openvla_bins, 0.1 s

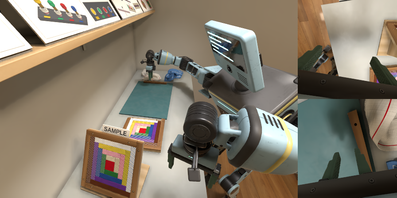R 17 -195 1364, 3 84 54, 32 -52 79, 33. L 124 224 452, 3 83 55, -86 -26 44, 110. Base. Camera 666, -3 -84 -55

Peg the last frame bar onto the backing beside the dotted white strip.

130 124 134 128 124 125 76 128 128 128 128 128 128 255 128 128 128
